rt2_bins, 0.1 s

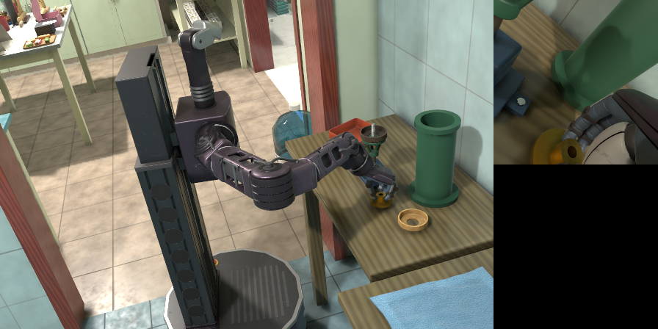R 488 -242 32, 0 0 -100, 100 1 0, 16, tips 13 24 104, 20 53 105, 5 52 105, -8 35 47, -18 35 42. Base. Camera 205 -1309 856, -4 85 -53, 99 -4 -15

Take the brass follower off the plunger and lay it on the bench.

0 128 128 125 128 128 128 252 128 128 128 128 128 128 128 128 128 128 128 128 128 128 128 128 128 128
